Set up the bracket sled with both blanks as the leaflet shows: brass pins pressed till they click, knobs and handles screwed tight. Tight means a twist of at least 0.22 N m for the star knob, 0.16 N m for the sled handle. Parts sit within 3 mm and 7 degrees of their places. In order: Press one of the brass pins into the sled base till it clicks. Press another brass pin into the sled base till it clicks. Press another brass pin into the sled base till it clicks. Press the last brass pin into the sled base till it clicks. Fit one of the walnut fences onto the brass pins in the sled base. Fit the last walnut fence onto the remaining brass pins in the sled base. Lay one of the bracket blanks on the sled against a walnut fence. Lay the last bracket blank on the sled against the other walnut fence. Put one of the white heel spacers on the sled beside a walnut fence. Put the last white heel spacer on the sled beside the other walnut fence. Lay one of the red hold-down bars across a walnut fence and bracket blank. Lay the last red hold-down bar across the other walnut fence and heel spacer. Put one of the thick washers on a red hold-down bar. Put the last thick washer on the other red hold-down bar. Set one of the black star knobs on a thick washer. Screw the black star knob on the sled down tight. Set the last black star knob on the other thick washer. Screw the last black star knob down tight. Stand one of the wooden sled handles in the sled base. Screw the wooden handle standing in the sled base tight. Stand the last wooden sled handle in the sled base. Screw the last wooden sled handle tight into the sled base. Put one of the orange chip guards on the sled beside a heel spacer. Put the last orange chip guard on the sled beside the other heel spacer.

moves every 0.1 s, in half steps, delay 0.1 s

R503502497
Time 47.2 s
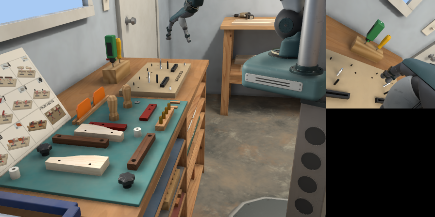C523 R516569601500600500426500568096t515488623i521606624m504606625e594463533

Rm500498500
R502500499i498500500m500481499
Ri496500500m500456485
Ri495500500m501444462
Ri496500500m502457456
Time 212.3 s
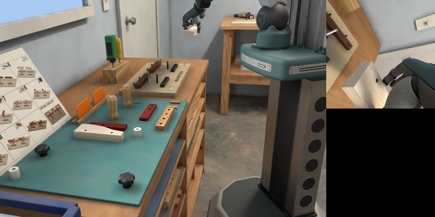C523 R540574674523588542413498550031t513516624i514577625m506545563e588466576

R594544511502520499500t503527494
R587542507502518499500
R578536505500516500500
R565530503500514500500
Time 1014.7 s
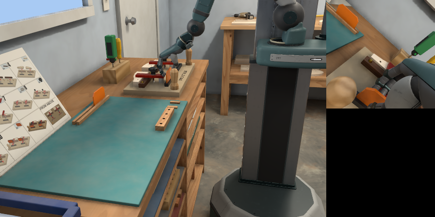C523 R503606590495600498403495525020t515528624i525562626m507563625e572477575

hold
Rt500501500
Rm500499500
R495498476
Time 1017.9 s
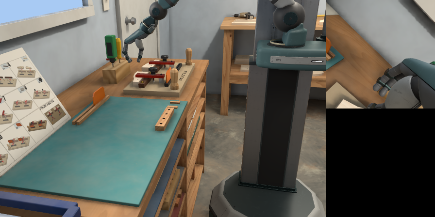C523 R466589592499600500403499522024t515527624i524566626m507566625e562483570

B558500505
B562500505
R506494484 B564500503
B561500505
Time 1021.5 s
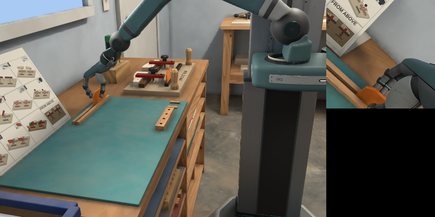C523 R432610541500600500403500523024t515527624i524566626m507566625e534502520

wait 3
R505500495
R506500490
R506500490
R506500492
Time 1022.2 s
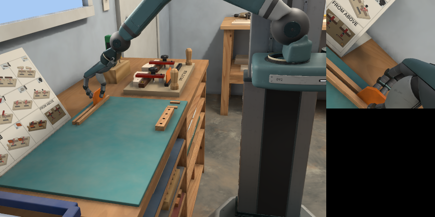C523 R432610540500600500403500523024t515527624i524566626m507566625e534502519

R505500495
hold
hold
R501500504
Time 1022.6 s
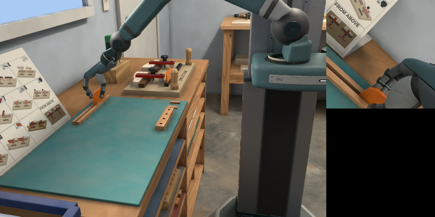C523 R432610539500600500403500523024t515527624i524566626m507566625e535501519

R499502511
hold
hold
hold
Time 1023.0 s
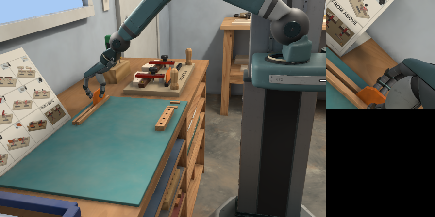C523 R432611540500600500403500523024t515527624i524566626m507566625e534502520

Rt500504500i500494499m500495500
hold
Rt500504500i500494500
Rt500504500i500496500m500495500
Ri500496500m500495500
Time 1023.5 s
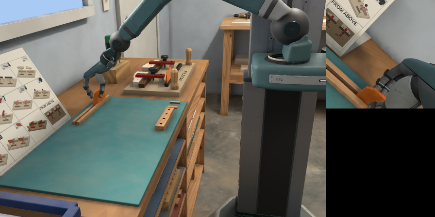C523 R432610540500600500403500523016t515530624i524561625m507562625e534502520

Rt500504500i500495500m500495500
Rt500504500i500496500m500495500
Rt500504500i500495500m500495500
Rt500504500i500495500m500495500
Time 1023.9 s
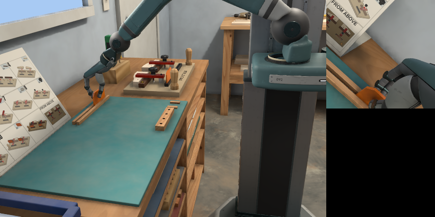C523 R432610540500600500403500523006t515535624i524556625m507556625e534502520

R504500499t500501500i500498500m500499500
Rt500504499i499499499m500499499
Rt501507497i499499498m499498498
hold
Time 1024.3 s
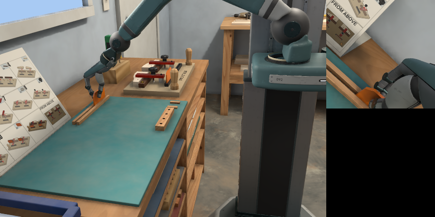C523 R432610540500600500403500523003t515536625i524553626m507554626e534502520

Rt501507498i499496499m500496499
Rm500496499
hold
hold
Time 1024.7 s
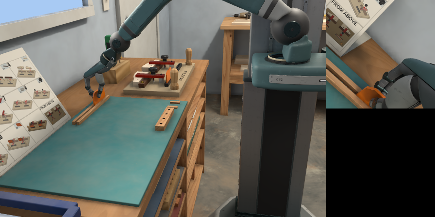C523 R432610540500600500403500523001t515537624i524553625m507553625e534502520

R506470498
R512438499501500502500
R527418499
R541414499502498501500
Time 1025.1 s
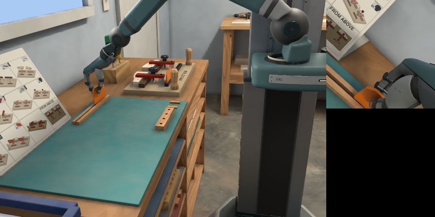C523 R432604540499600500403499523001t515537624i524553625m506553626e537498519

R552418500505496503500
R560426500505496503500
R574440498507496502500
R586456497507496504500
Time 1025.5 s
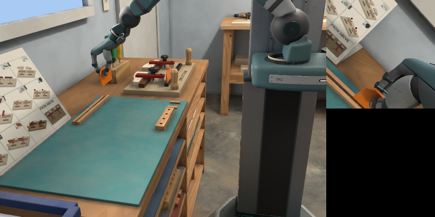C523 R443586540497600503402496521001t515537624i524553625m506553626e550483517

R593478497507494504500
R595496496509494504500
R586506497509496502500
R576508495507496502500
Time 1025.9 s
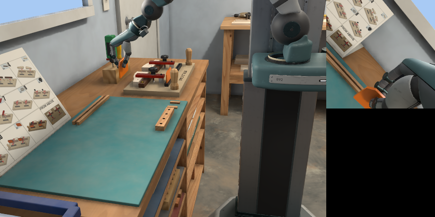C523 R461580539493599510402491517001t515537624i524553625m506553626e565472514

R561508495
R545508498504498501500
R525506501
hold
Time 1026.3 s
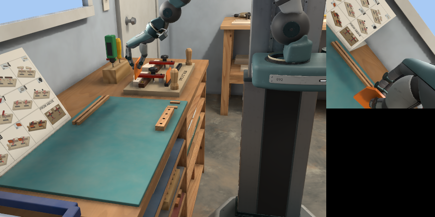C523 R474582538491599514402489514001t515537624i524553625m506553626e572468512

hold
hold
hold
R504500499
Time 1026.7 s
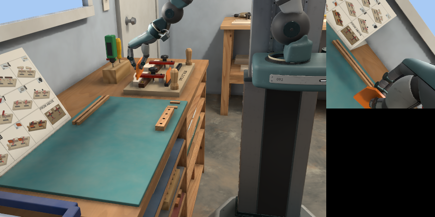C523 R475582539491599514402489514001t515537624i524553625m506553626e572468512

B498500500
B491500500
B482500500
B472500500
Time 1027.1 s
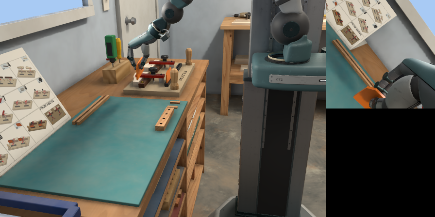C523 R475582540491599514402489514001t515537624i524553625m506553626e573467514

B463500500
B455500500
Rt500507498 B449500500
B442500500
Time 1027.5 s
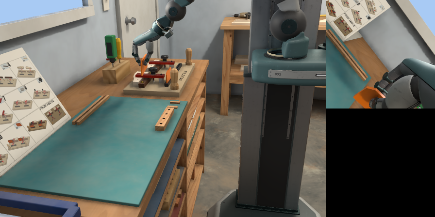C523 R478582552491599514402489514001t515537624i524553625m506553626e577467529

B438500500
B434500500
B433500500
B432500500
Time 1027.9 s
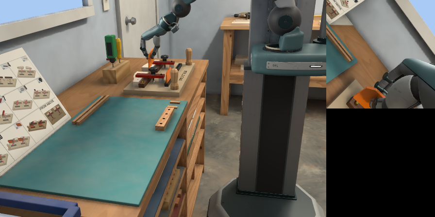C523 R484582577491599514402489514001t515537624i524553625m506553626e583467555

B433500501
B435500501
B439500500
B444500500
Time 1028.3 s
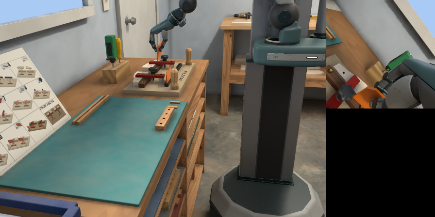C523 R494581611490599513402488514001t515537624i524553625m506553626e588468584

B450500500
B458500501
B467500501
B475500501
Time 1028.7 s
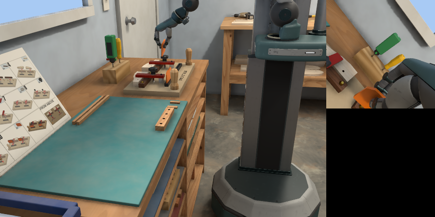C523 R497583630491599514402489513001t515537624i524553625m506553626e590470606

B483500500
hold
hold
hold
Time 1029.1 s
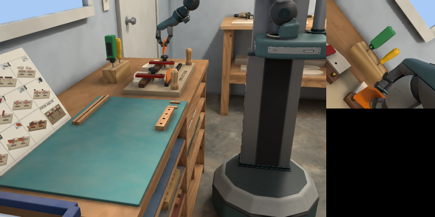C523 R499582638491599514402489514001t515537624i524553625m506553626e592470614

hold
hold
hold
hold
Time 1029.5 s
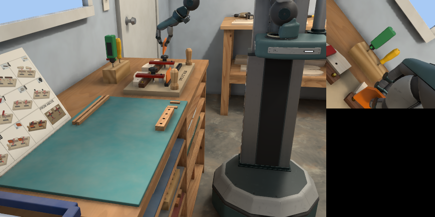C523 R499582638491599514402489514001t515537624i524553625m506553626e592470614

hold
R517520510502502501500
R536540519503504503500
R548550524503506503500
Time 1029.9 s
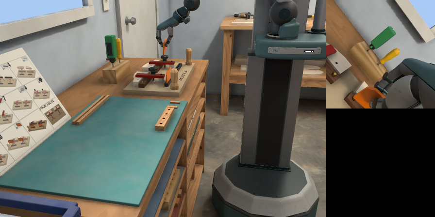C523 R501584639490598514402488514001t515537624i524553625m506553626e592470614

R553554525505506503500
R550552523505506503500i500497499m500496497
R543544519505504503500
R535534515502504501500
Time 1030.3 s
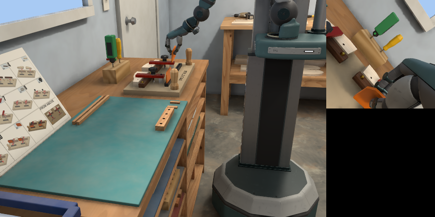C523 R511595644488598517403485518001t515537624i524553625m506553625e589472617

R526526509502504501500
R514514506
hold
hold
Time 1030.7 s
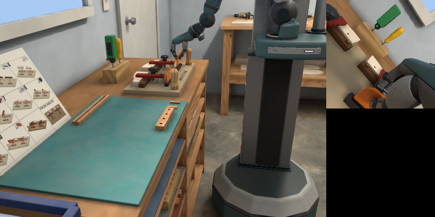C523 R517601646487597519403484520001t515537624i524553625m507553625e587474620

hold
R500500500
hold
R499502504498502499500
R498502509497504497500
R498502507498504499500
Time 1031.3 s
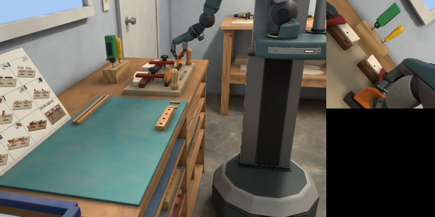C523 R517601647488598519403485521001t515537624i524553625m507553625e587474620

hold
hold
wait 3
R498500501
hold
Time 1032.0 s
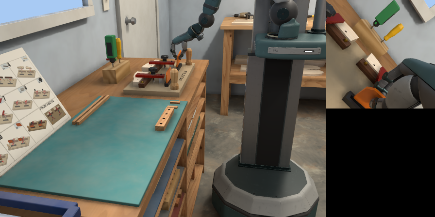C523 R517601647489598518404485522001t515537624i524553625m507553625e586474621

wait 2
R500500500
R500502500
R502504499
R506502498
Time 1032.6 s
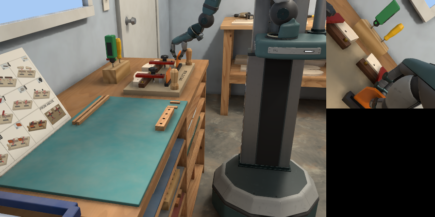C523 R517602647489598518404485522001t515537624i524553625m507553625e586474621

R508500498
R506500498
R500502500
R496502501
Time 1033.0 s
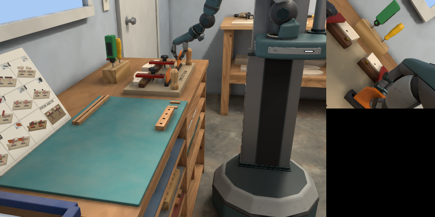C523 R518602647489598518404485522001t515537624i524553625m507553625e586474621

R494502502
R494502502
R498500501t502507498i499497499m499496499
R504500499
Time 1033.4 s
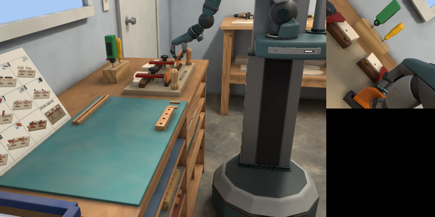C523 R517603647489598518404485522001t515537624i524553625m507553625e585475621

R508502498
R508502498
R502502499
R494500502
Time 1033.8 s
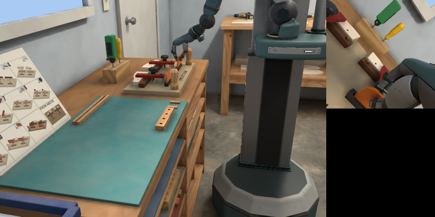C523 R518603647489598518404485522001t516537624i524553626m506553625e586475621

R492500502
R494502502499500498500
R496504501500498494500
R496504501499498490500
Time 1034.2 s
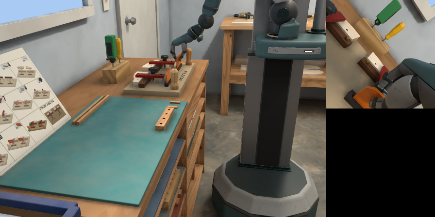C523 R517603647490598518403486522001t516537624i524553626m506553626e585475621

R495502497497498490500
R496502495498498494500
R498500494499498498500
R498502494
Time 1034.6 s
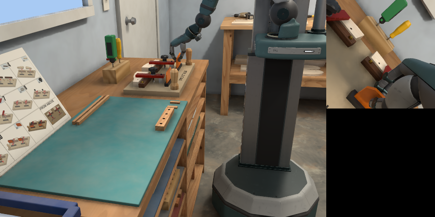C523 R516604647495599516402492521001t516537624i524553626m506553626e585475621

R498502499499500498500t500507498m500497498
R498504501499500496500
hold
hold
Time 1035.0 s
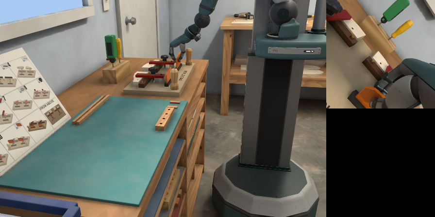C523 R516605646497599516402494520001t515537624i524553626m507553625e584476621

hold
R501500502496504499500
R501504504489512499500
R502506506487516499500
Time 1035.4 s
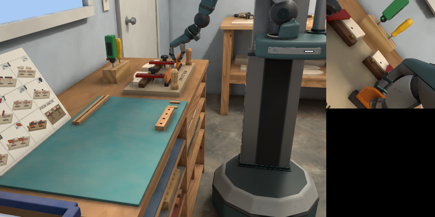C523 R516605646498599514402494521001t515537624i524553626m507553625e584476621

R502506508487516497500
R502506506489514497500
hold
hold
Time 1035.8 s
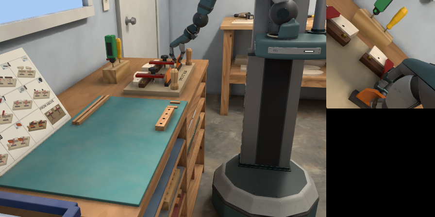C523 R516606647500600505406498533001t514537624i524552625m507554625e584476622

hold
Rt501503499i500499499m500498499
Rt500501500i500499500m500499500
Rt500498500i500502500m500502500
Rt500496500i500505500m500504500
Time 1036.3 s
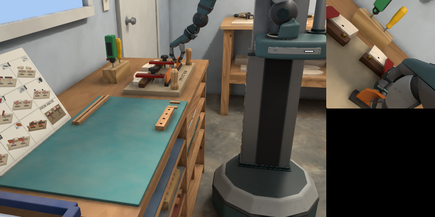C523 R516606648500600505406498534002t514536624i524552625m507554625e584477622

Rt501490500i501512501m500513500
Rt501490500i500513500m500512500
Rt501495500m500508500
Ri499504500
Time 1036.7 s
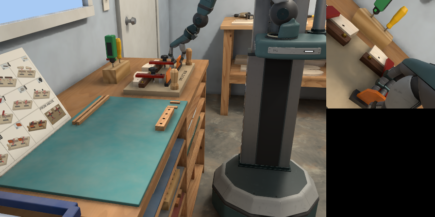C523 R516606647500600505406499534016t514530624i525560626m507562626e583477622

hold
hold
hold
hold
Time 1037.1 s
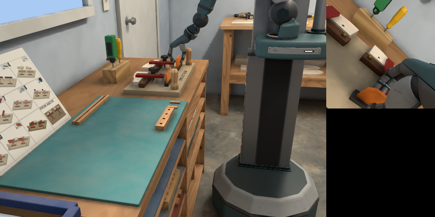C523 R516606647500600505406498534024t515527624i524566626m507567625e583477622

hold
hold
hold
hold
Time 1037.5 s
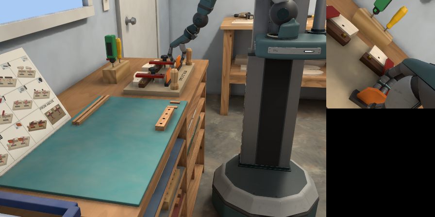C523 R516606647500600505406498534024t515527624i524566626m507567625e583477622

hold
hold
R500498500
hold
R500490500
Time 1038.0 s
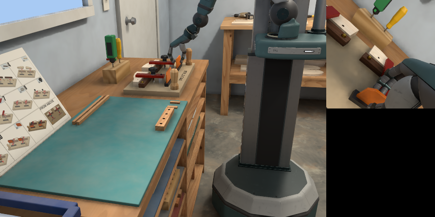C523 R516606647500600505406498534024t515527624i524566626m507567625e584477622

R500474500
R502462499
R502454499
R500464500
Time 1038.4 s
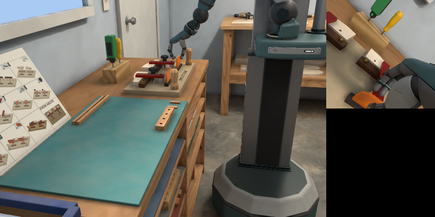C523 R516601647500600505406498534024t515527624i524566626m507567625e587474621

R500484500
hold
hold
R504470499t500489500i500511500m500511500
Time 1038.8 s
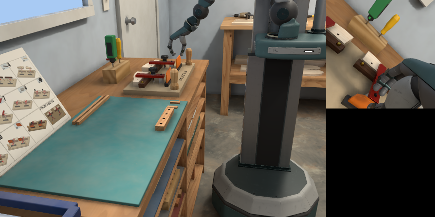C523 R516597647500600505406498534024t515527624i524566626m507567625e591472619

R507438496t500477500i500523500m500522500
R513420494498502501500m500521500
R513412494
R515412496498502501500
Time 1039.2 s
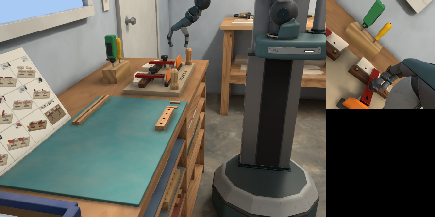C523 R518583647500600504406498534064t515508625i524587626m507587626e600467615

R523418494498504499500
R534442488496506499500
R543472484496506499500
R541496484496506499500
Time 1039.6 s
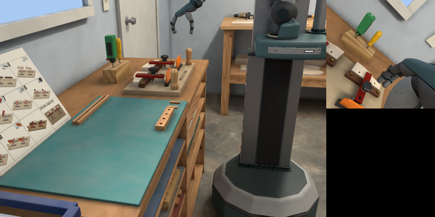C523 R523569645499600502407499537070t515504624i524589626m507589626e615462609

R532508489
R517508495498502499500
hold
hold
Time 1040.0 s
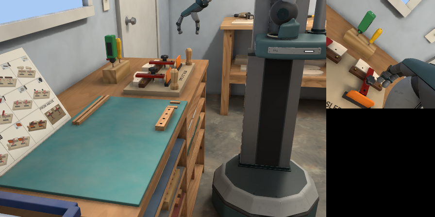C523 R530569642500600500408500540070t515504624i524589626m507589626e621461606

R500500500500500500500
hold
hold
hold
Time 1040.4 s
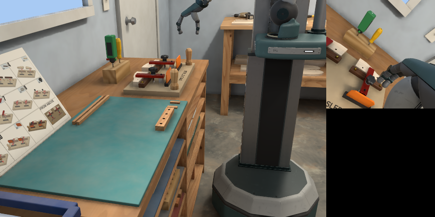C523 R530569642500600500408500540070t515504624i524589626m507589626e621461606

hold
hold
hold
hold
